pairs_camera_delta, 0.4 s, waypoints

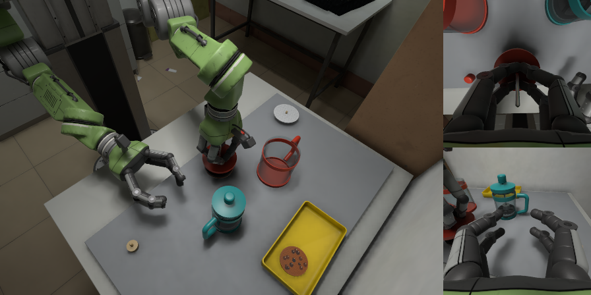R -114 93 562, 81 58 -9, -54 67 -50, 45, tips 18 -31 147, 18 31 146, -18 31 146, -18 -32 146. L -5 16 635, -4 59 81, -74 52 -42, 0, tips 18 10 145, 18 -1 144, -18 -3 144, -18 8 144. Base. Camera 600, 4 -59 -81

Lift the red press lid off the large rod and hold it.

R: position x=+1 y=+0 z=+0 rotation rx=+0.0 ry=-0.1 rz=+0.0 grip=+1 index index_x=+0 index_y=+0 index_z=+0 middle middle_x=+0 middle_y=+0 middle_z=+0 ring ring_x=+0 ring_y=+0 ring_z=+0 | L: position x=+1 y=-4 z=-5 rotation rx=+0.1 ry=-0.6 rz=-1.3 thumb thumb_x=+0 thumb_y=-13 thumb_z=-6 index index_x=+0 index_y=+19 index_z=-11 middle middle_x=+0 middle_y=+19 middle_z=-11 ring ring_x=+0 ring_y=-19 ring_z=-10 | base forward=+0 left=+0 turn_left=+0.0
